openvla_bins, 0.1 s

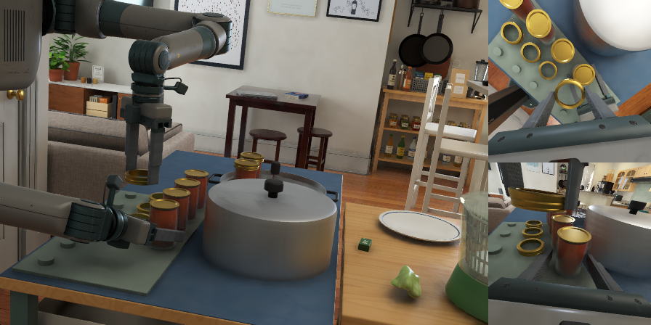R -186 155 1284, 44 17 88, 85 22 -47, 86. L -229 26 1261, -11 96 25, 70 25 -66, 74. Base. Camera 535, 10 -96 -25

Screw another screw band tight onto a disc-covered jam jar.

128 128 128 128 128 128 170 137 135 129 128 121 126 135 128 128 128
